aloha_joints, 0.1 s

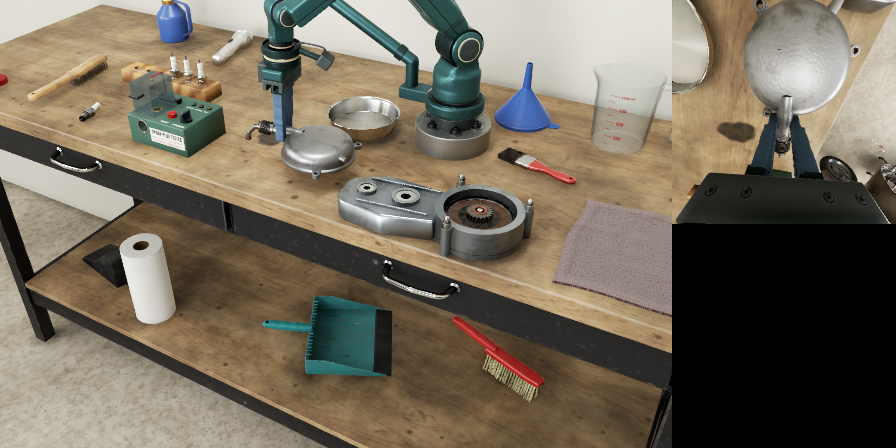R joints 37 33 87 -2 58 45, 235 -238 74, 0 -5 -100, 99 16 0, 17. Camera 1181 468 694, -69 -44 -58, -52 85 -3
[0.649, 0.583, 1.517, -0.040, 1.011, 0.781, 0.22]

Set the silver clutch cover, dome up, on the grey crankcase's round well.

[0.557, 0.445, 1.472, -0.024, 1.200, 0.799, 0.00]
